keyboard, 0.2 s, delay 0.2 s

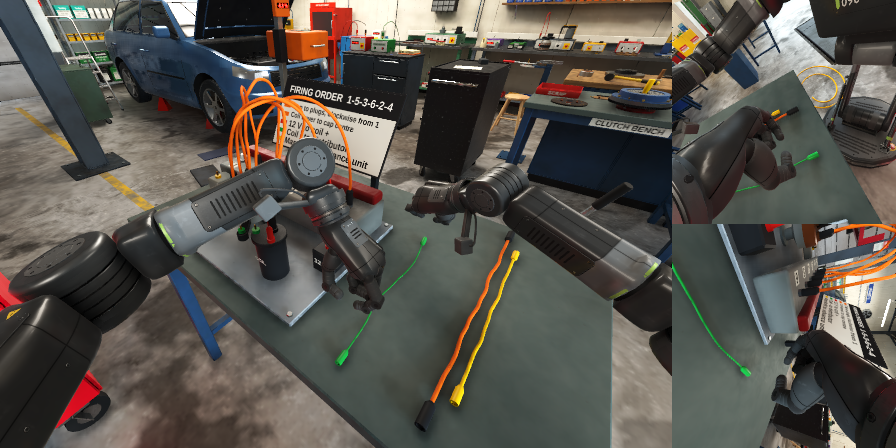R 224 393 550, 30 79 54, -87 -1 49, 9, tips 18 30 107, 18 64 108, 6 43 74, -10 40 66, -22 39 60. L 18 367 280, -9 99 -14, -83 0 56, 9, tips 18 -30 106, 17 -65 108, 7 -43 74, -10 -40 66, -22 -39 59. Base. Head 0 30. Camera 497, 0 60 80, 100 0 0

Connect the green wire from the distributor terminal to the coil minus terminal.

R> d5 f22 w9 i1 j1 x1 L> a5 f29 s8 k2 j1
